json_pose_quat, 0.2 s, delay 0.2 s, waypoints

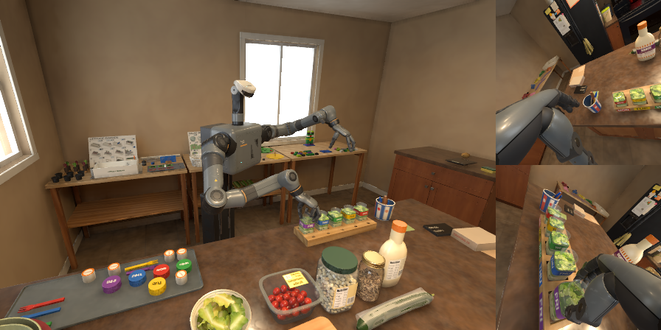R 511 -53 106, -2 2 -100, 96 28 -1, 41, tips 17 17 124, 26 75 125, 6 75 124, -14 43 57. L 514 382 359, 1 -1 -100, -100 0 -1, 96, tips 17 13 122, 29 -106 123, 6 -107 125, -18 -107 121. Base. Camera 856 -1038 701, -55 77 -32, 81 58 1
{"right": {"position": [0.511, -0.053, 0.106], "rotation": [0.012, -0.600, -0.800, -0.004], "gripper": 0.041, "thumb": [0.017, 0.017, 0.124], "index": [0.026, 0.075, 0.125], "middle": [0.006, 0.075, 0.124], "ring": [-0.014, 0.043, 0.057]}, "left": {"position": [0.514, 0.382, 0.359], "rotation": [0.001, 0.706, -0.708, 0.005], "gripper": 0.096, "thumb": [0.017, 0.013, 0.122], "index": [0.029, -0.106, 0.123], "middle": [0.006, -0.107, 0.125], "ring": [-0.018, -0.107, 0.121]}, "base": [0.000, 0.000, 0.000]}

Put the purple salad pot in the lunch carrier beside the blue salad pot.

{"right": {"position": [0.511, -0.055, 0.120], "gripper": 0.047, "thumb": [0.016, 0.014, 0.124], "index": [0.026, 0.077, 0.125], "middle": [0.006, 0.079, 0.124]}, "left": {"position": [0.514, 0.381, 0.359], "rotation": [0.000, 0.707, -0.707, 0.000]}}
